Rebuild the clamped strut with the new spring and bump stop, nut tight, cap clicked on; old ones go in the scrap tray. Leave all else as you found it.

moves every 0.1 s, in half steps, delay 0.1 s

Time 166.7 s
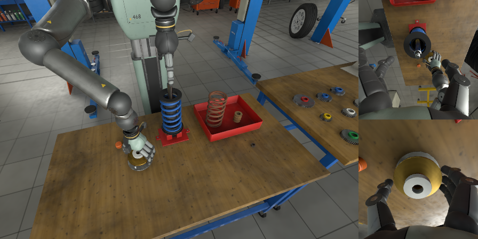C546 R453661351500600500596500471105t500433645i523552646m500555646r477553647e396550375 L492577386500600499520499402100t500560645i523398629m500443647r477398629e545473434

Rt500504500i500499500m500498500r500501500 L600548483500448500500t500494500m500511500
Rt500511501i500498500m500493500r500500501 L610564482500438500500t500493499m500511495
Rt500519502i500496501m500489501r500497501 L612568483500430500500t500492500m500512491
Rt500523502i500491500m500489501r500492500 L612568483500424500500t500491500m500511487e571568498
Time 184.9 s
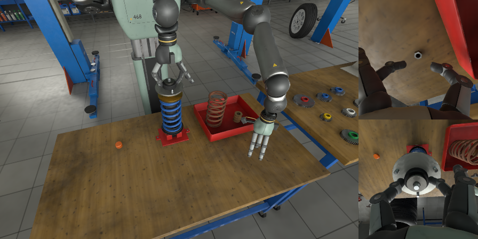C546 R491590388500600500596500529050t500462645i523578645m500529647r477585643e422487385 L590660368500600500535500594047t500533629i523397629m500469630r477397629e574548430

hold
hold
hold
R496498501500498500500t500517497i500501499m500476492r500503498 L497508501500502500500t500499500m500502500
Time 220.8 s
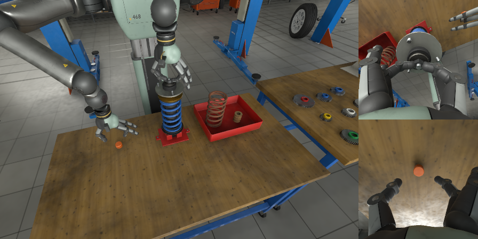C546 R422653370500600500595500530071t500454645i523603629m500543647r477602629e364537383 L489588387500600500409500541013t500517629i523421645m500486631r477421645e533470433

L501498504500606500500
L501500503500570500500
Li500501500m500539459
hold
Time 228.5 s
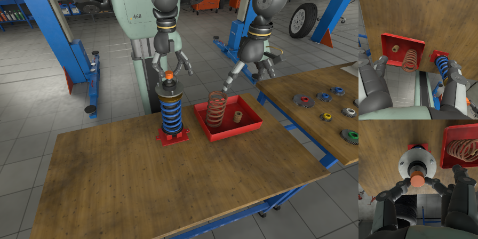C546 R491580387500600500595500530024t500477644i523577646m500518646r477577645e420481389 L554578368500600500410500457126t500576645i523398629m500426646r477400631e569485440

R497518503
R497518501
R497518501
R497518501
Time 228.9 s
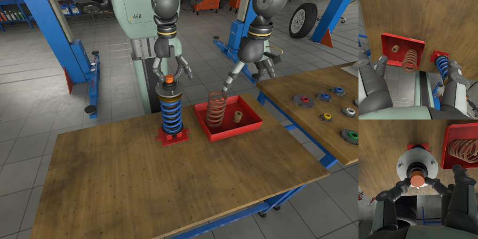C546 R491584387500600500595500530024t500477644i523577646m500518646r477577645e421483387 L554578368500600500410500457126t500576645i523398629m500426646r477400631e569485440

R497522503t500527488m500462478r500501500
R498524506t500531485m500457472
R495522509t500535481m500455468
Rt500538478m500451463
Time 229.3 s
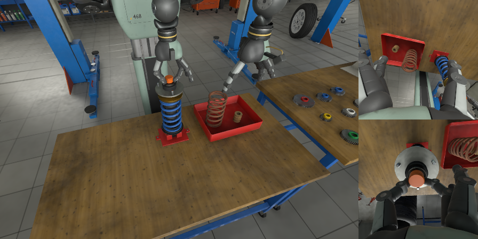C546 R491586386501600499596499530021t500477644i523577646m500516644r477578645e422484387 L554578368500600500410500457126t500576645i523398629m500426646r477400631e569485440

Rt500541474m500448456
Rt500541473m500449454
Rt500537475m500457460
R497502533t500532479m500468471
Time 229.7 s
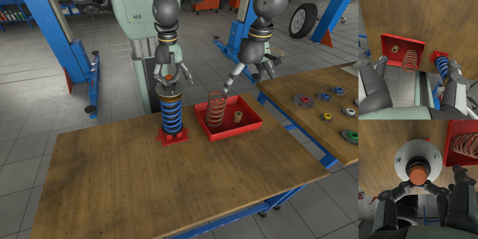C546 R491587383500600499596501529000t500487640i523577646m500497636r477578645e422484386 L554579366500600500410500457126t500576645i523398629m500426646r477400631e569485440

R497492533
R497490533t500490505i500525483m500514511r500525484
R499492533t500490504m500512510
Rm500511509
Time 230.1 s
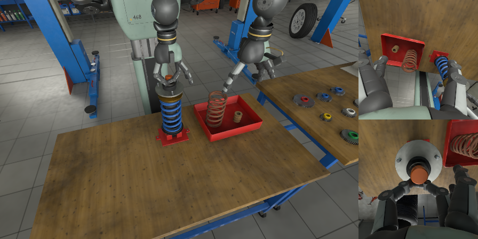C546 R491586383501600499596500529000t500485642i523583643m500496637r477584643e421484387 L554579367500600500410500457126t500576645i523398629m500426646r477400631e569485440

Ri500508494m500509507
Rt500517494i500501500m500493496r500501499
Rt500535483i500495504m500472477r500497503 L499496508
Rt500545469i500494505m500461454r500493505
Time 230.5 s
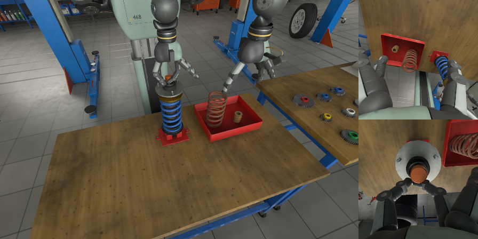C546 R491586384501600499596499529000t500482644i523602630m500494640r477601630e421484387 L554579367500600500410500457126t500576645i523398629m500426646r477400631e569485441

Rt500538475i500494505m500464463r500492507
R497496508500500500500t500532480i500494505m500469471r500494505
R497496508t500526484i500494505m500475478r500493505
Rt500521489i500493505m500482485r500493504
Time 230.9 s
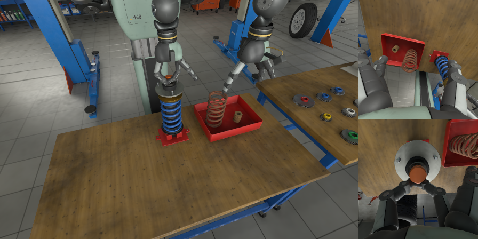C546 R491586383501600499596500529000t500484643i523596635m500494639r477594636e421484387 L554579367500600500410500457126t500576645i523398629m500426646r477400631e569485441

Rt500514493i500493504m500489492r500493504
Rt500508496i500493504m500497497r500493504
Rt500501499i500493504m500506503r500493504
Rt500494502i500516488m500515508r500517487
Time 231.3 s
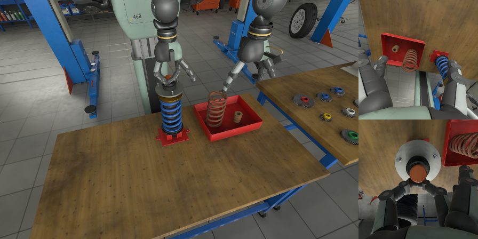C546 R491585383501600498596500529000t500484643i523587641m500495639r477586642e421484387 L554578368500600500410500457126t500576645i523398629m500426646r477400631e569485440

Rt500495502
Rm500513507
Rt500499500m500511506r500507495
Rt500501500m500510506
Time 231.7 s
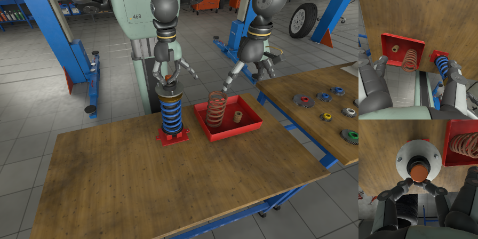C546 R491585383501600498596500529001t500479645i523600631m500497641r477600631e421484387 L554578368500600500410500457126t500576645i523398629m500426646r477400631e569485440

Rt500502500m500509506
Rt500508497i500499501m500499499r500498502
Rt500526487i500495504m500476481r500496503
Rt500537475i500494505m500463461r500493506
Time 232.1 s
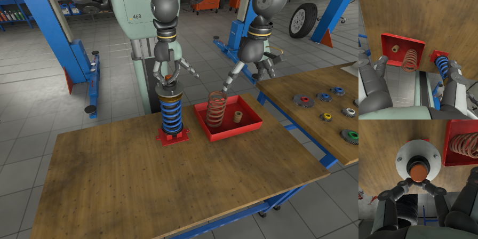C546 R491585383501600498596500529000t500481644i523602629m500496641r477603629e421484387 L554578368500600500410500457126t500576645i523398629m500426646r477400631e569485440

Rt500530481i500494505m500470472r500494505
Rt500523487i500494505m500477481r500494505
Rt500517491i500493505m500484488r500494505
Rt500510495i500493505m500491494r500493505
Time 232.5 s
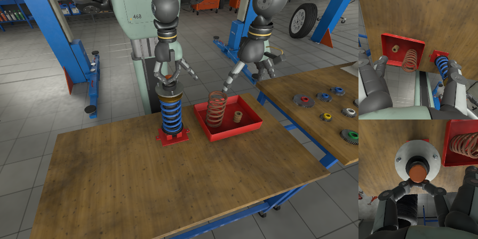C546 R491585383501600499596500529000t500484643i523595635m500495639r477596635e421484387 L554578368500600500410500457126t500576645i523398629m500426646r477400631e569485440

Rt500504497i500493504m500500499r500492505
Rt500497500i500493504m500509504r500491506
Rt500495501i500493504m500513506r500498501
Rr500506496
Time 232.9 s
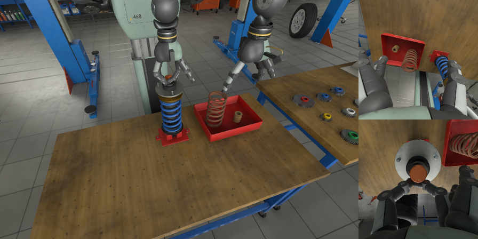C546 R491585383501600499596500529000t500481643i523586641m500496639r477583644e421484387 L554578368500600500410500457126t500576645i523398629m500426646r477400631e569485440

Rt500499500i500500499m500509504r500510494
Rt500520491i500505497m500484488r500507495
Rt500535478i500504498m500466467r500504497
Rt500537473i500498501m500463458r500501500
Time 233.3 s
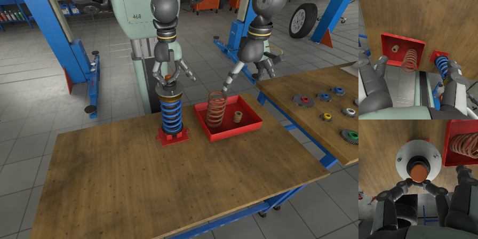C546 R491585383501600499596500529000t500484642i523586641m500495638r477590639e421484387 L554578368500600500410500457126t500576645i523398629m500426646r477400631e569485440

Rt500530479i500493504m500468468r500497502
Rt500525484i500493504m500474476r500494503
Rt500519489i500493503m500479483r500493504
Rt500513493i500493503m500486490r500493504
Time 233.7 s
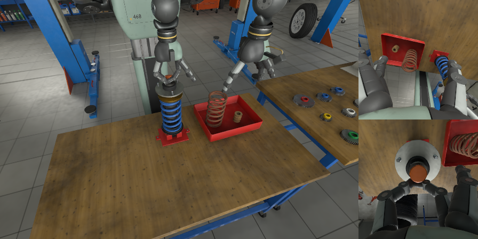C546 R491585383501600499596500529000t500485641i523581644m500495637r477587641e421484387 L554578368500600500410500457126t500576645i523398629m500426646r477400631e569485440

Rt500507496i500493503m500494496r500493504
Rt500502499i500493503m500502501r500493503
Rt500496502i500493503m500510506r500494503
Rt500493503i500499500m500515508r500501499
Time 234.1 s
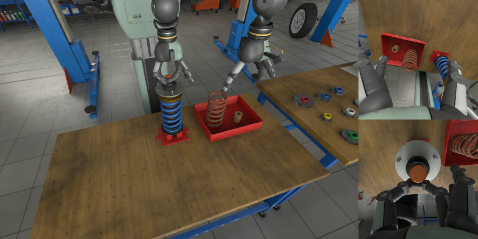C546 R491585383501600499596500529000t500483641i523573647m500495637r477578646e421484387 L554578368500600500410500457126t500576645i523398629m500426646r477400631e569485440

Ri500508496r500506497
Rt500509497i500515493m500497499r500510494
Rt500528485i500514493m500475480
Rt500541471i500507497m500462457r500503498
